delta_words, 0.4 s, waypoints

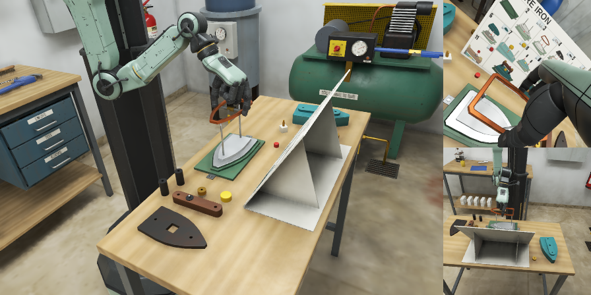R -2 435 914, -9 100 -3, 85 6 -53, 61, tips 19 0 148, 19 106 150, 8 54 75, -13 51 67. Base. Camera 1433, -4 54 84, 100 7 0

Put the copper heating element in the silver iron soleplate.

R down 85 away 10 tipaway 0 close 16t499518501i501483500m500499501r500499501 B500500500
